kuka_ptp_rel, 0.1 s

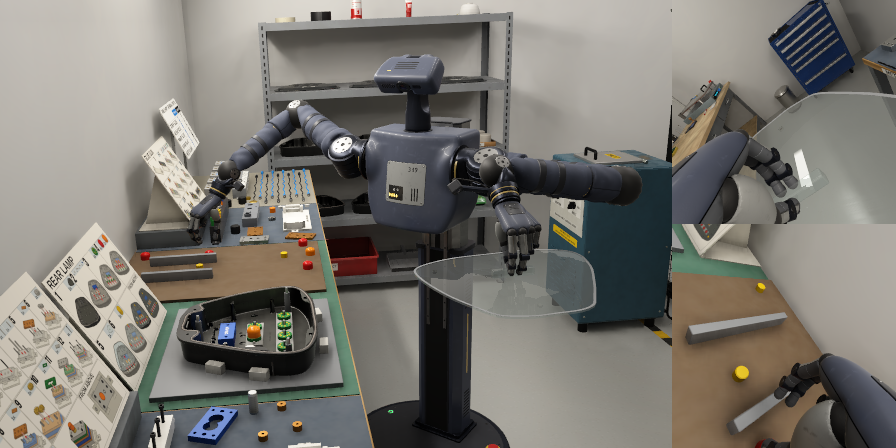R joints 52 121 -84 108 98 -22 5, 307 -625 88, 0 0 -100, 95 -31 0, 40, tips 15 19 125, 24 74 126, 7 74 125, -10 40 66, -22 40 59. L joints 62 90 -48 133 52 -97 82, 429 446 234, 13 14 -98, -68 -71 -19, 7, tips 15 -35 124, 23 -57 125, 5 -57 126, -10 -43 56, -22 -42 51. Torso joints 703. Base. Camera 1667 956 734, -76 -59 -29, -60 80 -4

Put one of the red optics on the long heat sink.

R: PTP_REL {A1 1.97, A2 0.14, A3 -1.46, A4 -1.62, A5 2.62, A6 -0.93, A7 -3.93}
L: PTP_REL {A1 -0.03, A2 0.01, A3 -0.03, A4 -0.05, A5 -0.02, A6 0.08, A7 -0.01}
L: GRIP(0.0)
